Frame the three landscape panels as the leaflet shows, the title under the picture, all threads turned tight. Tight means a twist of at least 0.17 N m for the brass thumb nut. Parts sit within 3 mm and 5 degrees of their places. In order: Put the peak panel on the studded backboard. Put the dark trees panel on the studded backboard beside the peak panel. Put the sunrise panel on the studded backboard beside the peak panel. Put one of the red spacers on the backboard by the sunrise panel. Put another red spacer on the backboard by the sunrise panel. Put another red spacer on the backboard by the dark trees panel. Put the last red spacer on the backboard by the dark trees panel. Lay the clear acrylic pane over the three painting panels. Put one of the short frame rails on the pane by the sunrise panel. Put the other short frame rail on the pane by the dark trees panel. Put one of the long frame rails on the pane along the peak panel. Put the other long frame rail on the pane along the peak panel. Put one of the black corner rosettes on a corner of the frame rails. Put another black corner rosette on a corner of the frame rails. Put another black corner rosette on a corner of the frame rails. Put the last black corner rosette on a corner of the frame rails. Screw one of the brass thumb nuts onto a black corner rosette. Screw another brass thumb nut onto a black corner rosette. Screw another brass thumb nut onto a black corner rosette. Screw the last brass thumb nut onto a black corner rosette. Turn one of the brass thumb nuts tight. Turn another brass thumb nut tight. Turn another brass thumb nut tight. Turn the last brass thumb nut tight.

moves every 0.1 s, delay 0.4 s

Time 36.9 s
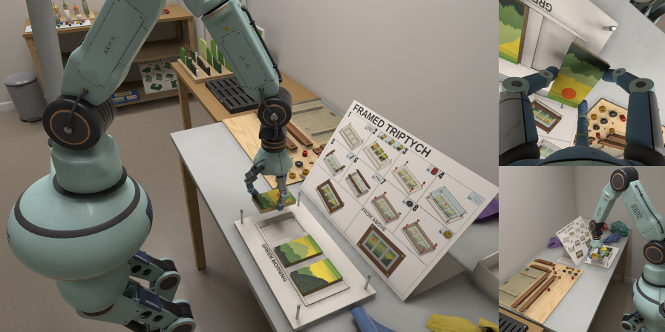C536 R514648419500600501461499592070t500453647i535522646m466522647e463514424

R500504498
R500501500
hold
hold
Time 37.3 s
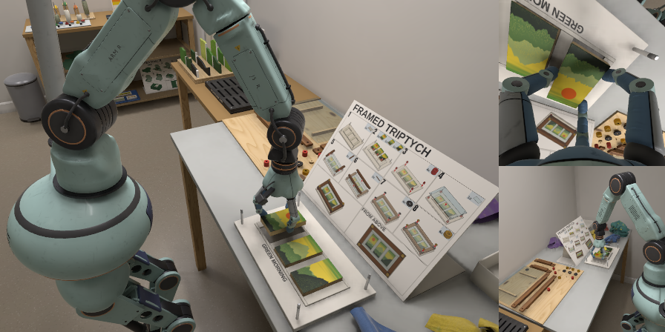C536 R519654408500600500460500592070t500453647i535522646m466522647e470520418

R499504501500500499500
R499508501500500498500
R499509500
R500508500
R500506500
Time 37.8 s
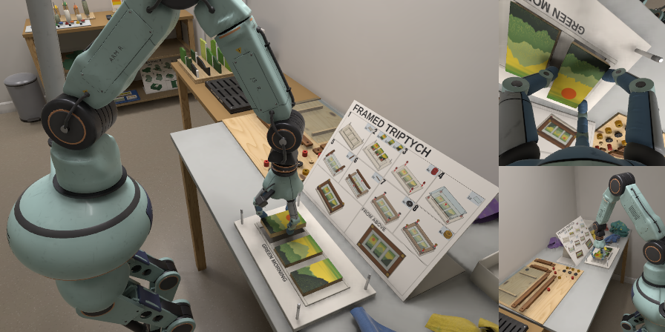C536 R519654408500600500460500592070t500453647i535522646m466522647e471520418

R500504500
R500503500
R500503500
R500502500
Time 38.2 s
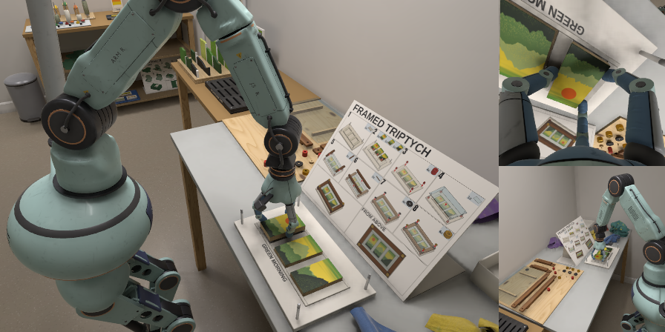C536 R519658408502600500460501592070t500453647i535522646m466522647e473522418

Rt500503500i501499501m498499500
Rt500505500i503498501m497498499
Rt500507500i504497502m496497499
Rt500507499i503498501m498498499
